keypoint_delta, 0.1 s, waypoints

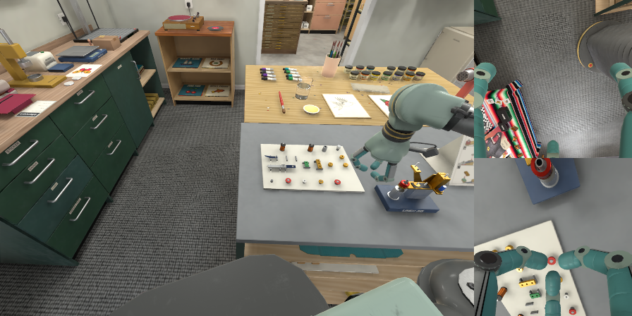R 395 453 394, 9 99 7, -79 12 -61, 16, tips 0 -16 132, 14 8 132, -14 8 133. L -519 168 78, 0 100 0, 95 0 31, 142, tips 0 82 147, 71 -41 147, -71 -41 147. Base. Head -18 45. Camera 566, 0 71 70, 100 0 0

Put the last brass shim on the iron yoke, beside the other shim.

R407569545479506490479498476t500500500i500500500m500500500 L500500499501499500501500500 B500500500 E505498
